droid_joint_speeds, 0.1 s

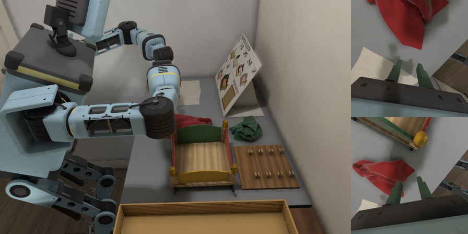R joints 122 20 -90 104 -89 90 -33, 458 -38 881, 0 -1 -100, -89 -46 0, 38. L joints 126 36 -98 107 93 -84 -12, 488 144 863, -1 0 -100, -99 -12 1, 38. Torso joints 352. Base. Camera 351 -964 1527, 12 81 -58, 98 -20 -7

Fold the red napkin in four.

[-0.01, 0.10, 0.00, 0.11, -0.01, 0.00, 0.02, 0.65, -0.15, -0.20, -0.05, -0.04, -0.15, 0.11, 0.08, 0.66, 0.000, 0.000, 0.000, 0.00]
